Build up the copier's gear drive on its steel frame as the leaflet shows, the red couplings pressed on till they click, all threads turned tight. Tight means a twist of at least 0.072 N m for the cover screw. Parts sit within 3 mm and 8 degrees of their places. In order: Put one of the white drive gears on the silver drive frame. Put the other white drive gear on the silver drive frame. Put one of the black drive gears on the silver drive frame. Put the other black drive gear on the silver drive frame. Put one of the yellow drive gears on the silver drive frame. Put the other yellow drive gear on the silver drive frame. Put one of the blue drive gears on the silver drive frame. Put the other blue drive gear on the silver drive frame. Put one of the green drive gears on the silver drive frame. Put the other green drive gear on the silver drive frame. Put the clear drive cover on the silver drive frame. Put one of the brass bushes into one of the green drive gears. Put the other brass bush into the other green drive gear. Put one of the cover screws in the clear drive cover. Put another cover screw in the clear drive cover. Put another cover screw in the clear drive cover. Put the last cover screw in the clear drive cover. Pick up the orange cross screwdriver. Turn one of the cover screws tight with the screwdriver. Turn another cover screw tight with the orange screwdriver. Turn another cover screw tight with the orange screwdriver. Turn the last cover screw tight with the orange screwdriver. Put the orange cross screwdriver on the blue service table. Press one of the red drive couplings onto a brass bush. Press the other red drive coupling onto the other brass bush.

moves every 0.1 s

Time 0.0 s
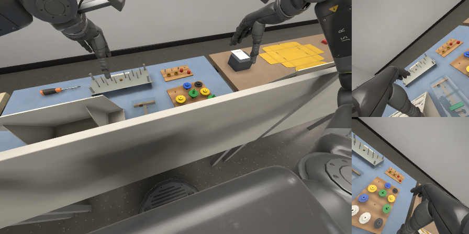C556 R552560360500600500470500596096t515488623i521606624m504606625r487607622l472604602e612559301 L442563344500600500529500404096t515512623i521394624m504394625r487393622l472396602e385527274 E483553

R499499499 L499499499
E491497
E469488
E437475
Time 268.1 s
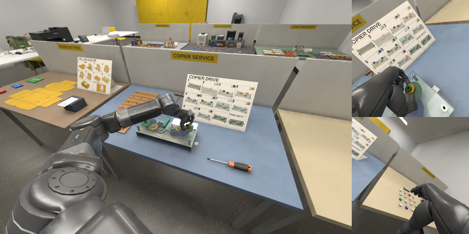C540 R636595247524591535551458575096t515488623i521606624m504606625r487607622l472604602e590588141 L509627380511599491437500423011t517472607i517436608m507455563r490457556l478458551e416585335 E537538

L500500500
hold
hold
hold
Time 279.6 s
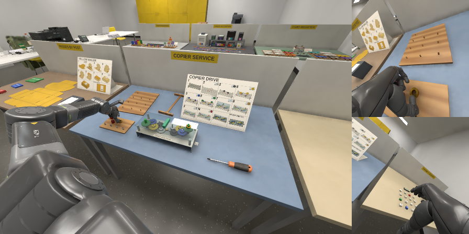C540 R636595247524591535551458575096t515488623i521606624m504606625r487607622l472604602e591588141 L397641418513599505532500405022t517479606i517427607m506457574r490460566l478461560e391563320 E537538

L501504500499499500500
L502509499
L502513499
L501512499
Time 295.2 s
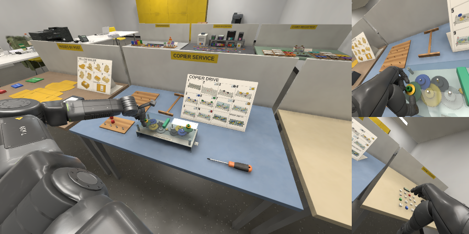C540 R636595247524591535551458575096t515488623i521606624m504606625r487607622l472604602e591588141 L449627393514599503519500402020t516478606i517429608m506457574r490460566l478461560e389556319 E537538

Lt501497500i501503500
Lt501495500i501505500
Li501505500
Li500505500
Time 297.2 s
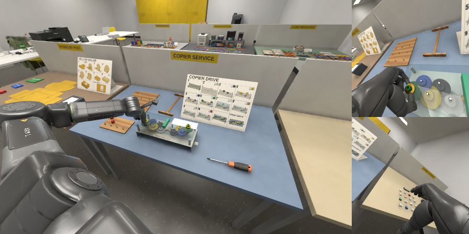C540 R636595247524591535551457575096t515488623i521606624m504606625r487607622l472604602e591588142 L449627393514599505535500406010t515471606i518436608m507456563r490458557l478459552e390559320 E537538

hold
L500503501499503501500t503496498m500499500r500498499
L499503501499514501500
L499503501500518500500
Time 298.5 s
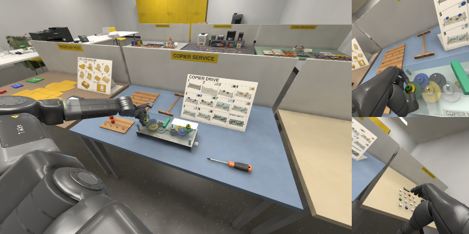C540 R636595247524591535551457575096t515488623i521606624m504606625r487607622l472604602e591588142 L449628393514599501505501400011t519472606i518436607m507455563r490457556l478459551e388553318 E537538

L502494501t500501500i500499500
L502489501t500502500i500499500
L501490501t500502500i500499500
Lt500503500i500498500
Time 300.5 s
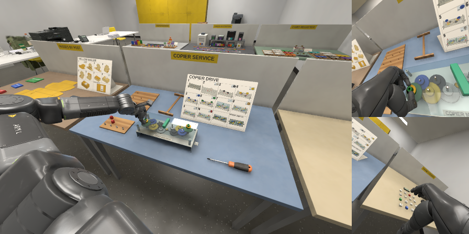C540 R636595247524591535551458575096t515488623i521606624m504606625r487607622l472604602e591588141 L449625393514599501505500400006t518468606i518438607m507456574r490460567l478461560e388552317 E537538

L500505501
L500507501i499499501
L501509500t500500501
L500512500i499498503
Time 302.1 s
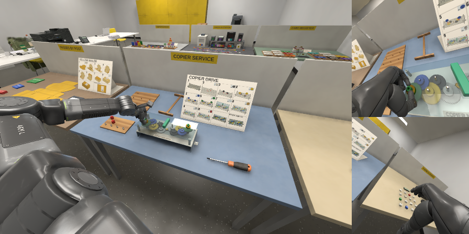C539 R636595248524590535551457575096t515488623i521606624m504606625r487607622l472604602e591587144 L449626395515599503505502400005t518467605i518439607m507456574r490460567l478461560e388554320 E537538

Lt498507506i498492505
L500515500t498510506i498489505
L500509500t498511506i497488504
L500501500t499511506i498488504
L500493499t499511506i500499499
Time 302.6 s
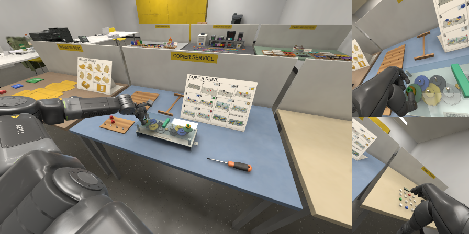C540 R636595247524591535551458575096t515488623i521606624m504606625r487607622l472604602e591587142 L449626394514599501505500400014t517471607i516428611m507456574r490460567l478461560e388553318 E537538

L500489498i501505497
L501486499t500506502i501506497
L501490500t501497497
L501496500t501494496
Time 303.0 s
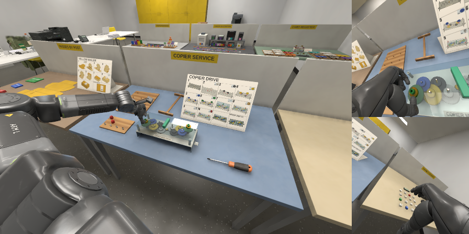C540 R636595247524591535551457575096t515488623i521606624m504606625r487607622l472604602e591588141 L449622393514599501505500400019t516479610i517433608m507456574r490460567l478461560e388551317 E537538

Lt501494497
L501500501
Lt500498499
L497500502t500498499i500502500
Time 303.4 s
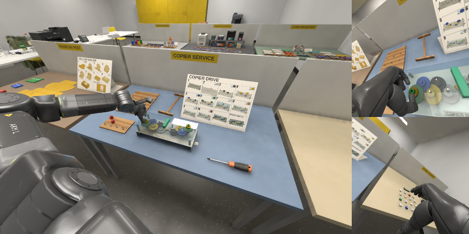C540 R636595247524591535551458575096t515488623i521606624m504606625r487607622l472604602e591588141 L449622393514599501505500400013t517473607i517433608m507456574r490460567l478461560e388551317 E537538

L489502503500500501500t500500499i501503499r500500499
L477505505499499503500t501500500i500501500
L464507507499499504500t500499499i500502499
L456508509499500505500t500499500i500499500
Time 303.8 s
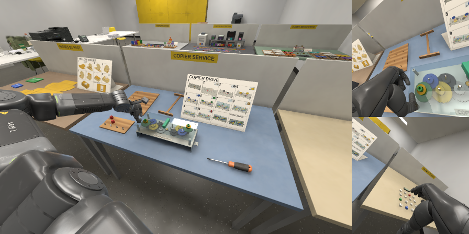C540 R636595247524591535551458575096t515488623i521606624m504606625r487607622l472604602e591588141 L440623395511599500506500400011t518472606i518435607m507456574r490460566l478461560e387547315 E537538

L452509509500500505500
L453509509500499505500
L453509509500499505500
L456510509500499505500
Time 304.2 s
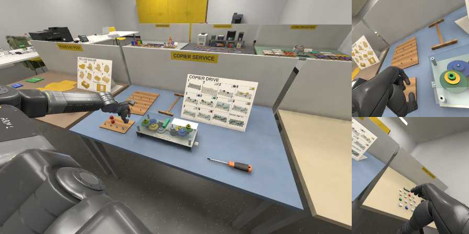C540 R636595247524591535551457575096t515488623i521606624m504606625r487607622l472604602e591588141 L420627399504600500506500400011t517471606i518434607m507456574r490460566l478461560e387542313 E537538

L461512508500499504500
L471515506499500503500
L485516504500500502500
L496515502
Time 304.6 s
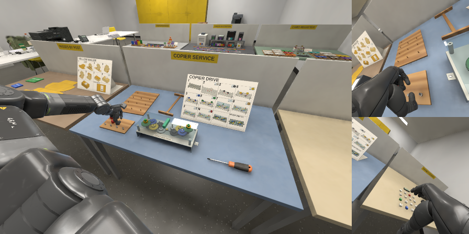C540 R636595247524591535551457575096t515488623i521606624m504606625r487607622l472604602e591588141 L407633401500600500507500400011t517471606i518434607m507456574r490460566l478461560e387543314 E537538

L501511500
L501506500
hold
hold
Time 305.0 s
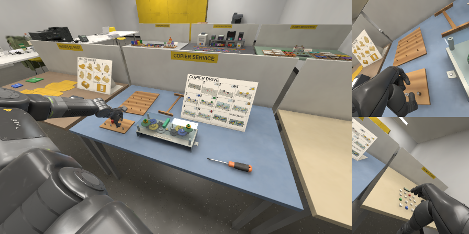C540 R636595247524591535551458575096t515488623i521606624m504606625r487607622l472604602e591588141 L407636401500600500507500400011t517471606i518434607m507456574r490460566l478461560e387545315 E537538

hold
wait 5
L501510500
L501520499
L502522499499500500500
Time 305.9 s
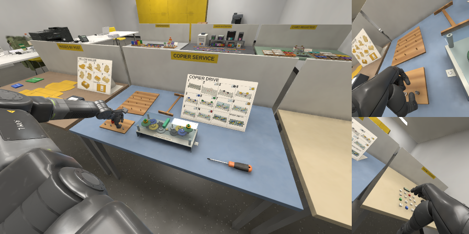C540 R636595247524591535551457575096t515488623i521606624m504606625r487607622l472604602e591588141 L407640401500600500507500400011t517471606i518434607m507456574r490460566l478461560e387548316 E537538

L501516500
L501510501
L501507500
L501503500
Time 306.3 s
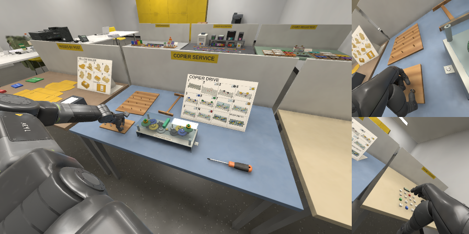C540 R636595247524591535551458575096t515488623i521606624m504606625r487607622l472604602e591588141 L407646401500600499507499400011t517471606i518434607m507456574r490460566l478461560e388552317 E537538

hold
L501500501
Lt500498500i500502500
Lt500495500i500505500
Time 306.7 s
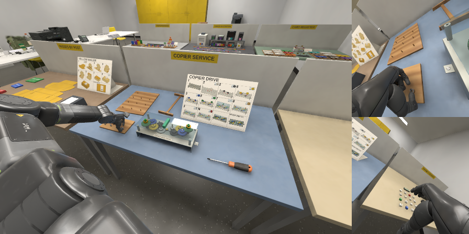C540 R636595247524591535551458575096t515488623i521606624m504606625r487607622l472604602e591588141 L407646401500600499507499400010t517471606i518435607m507456574r490460566l478461560e388552317 E537538

hold
L501499500i500505500
Li500505500
Lt500499500i501505500
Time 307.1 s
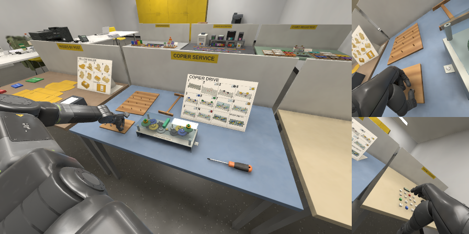C540 R636595247524591535551458575096t515488623i521606624m504606625r487607622l472604602e591588141 L407646401500600499507499400003t517466606i518441608m507456574r490460566l478461560e388552317 E537538

Lt500498500i501505500
Lt500497500i500505500
Lt500497500i500505500
Lt500500499i500501499
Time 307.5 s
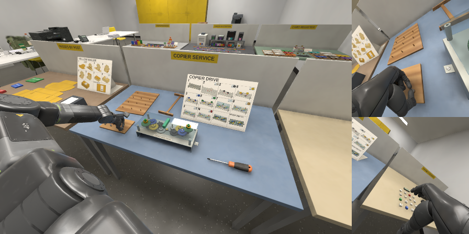C540 R636595247524591535551458575096t515488623i521606624m504606625r487607622l472604602e591588141 L407646401500600499507499400000t517465607i519446609m507456574r490460566l478461560e388552317 E537538

Lt501497497i501503497m500500497r500500498l501500498
Lr500500497
Lt500496499i500503499m500500497r500500497l501500497
Lt500498500i500502500m500500497r500500497
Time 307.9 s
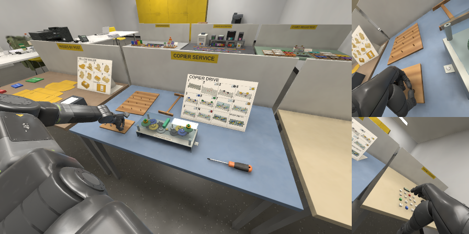C540 R636595247524591535551458575096t515488623i521606624m504606625r487607622l472604602e591588141 L407646401500600499507499400000t518465606i519446607m507456571r490460563l479461557e388552317 E537538

Lm500500497l500500498
Lr500499498l500499498
Lt500497499
hold
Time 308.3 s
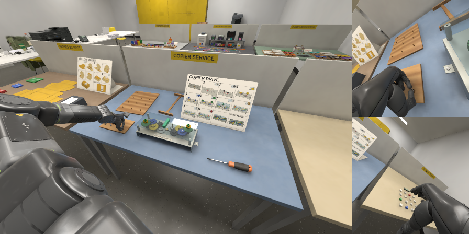C540 R636595247524591535551458575096t515488623i521606624m504606625r487607622l472604602e591588141 L407646401500600499507499400000t517465606i519446608m507456568r490459561l479460555e388552317 E537538

L501499501
L501497501i500503498
L501493501
L501488500
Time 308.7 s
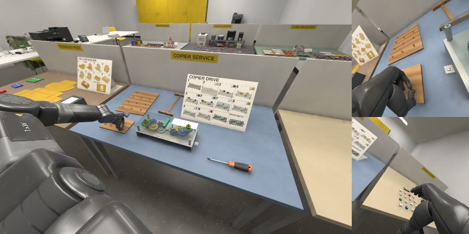C540 R636595247524591535551458575096t515488623i521606624m504606625r487607622l472604602e591588141 L407645401500600499507499400000t517465607i519446608m507456568r490459560l479459555e388551317 E537538

L501486500
L501486500
L501490500
L501494501
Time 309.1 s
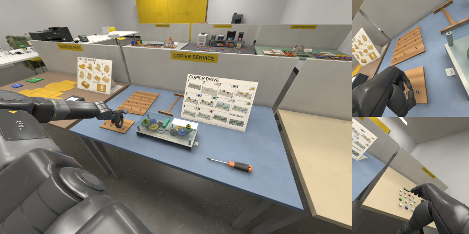C540 R636595247524591535551458575096t515488623i521606624m504606625r487607622l472604602e591588141 L407640401500600499507499400000t517465607i519446608m507456568r490459560l479459555e387548316 E537538

hold
hold
hold
L501494500
L502487500
